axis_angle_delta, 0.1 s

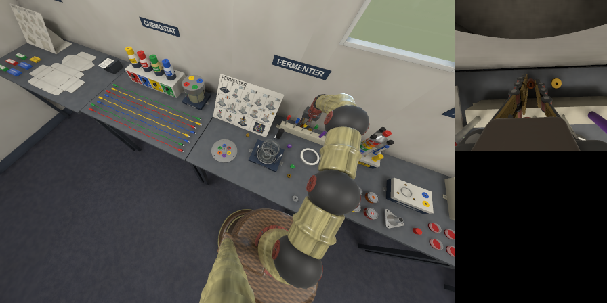R 845 -12 816, 20 -1 -98, -3 -100 0, 16. Base. Camera 39 216 1721, 40 17 -90, 40 -92 0

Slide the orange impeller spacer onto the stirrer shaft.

position: 0.0 0.0 0.6; rotation: 0.51 -0.83 0.20 0.1; gripper: 1.3
base: 0.0 0.0 0.0
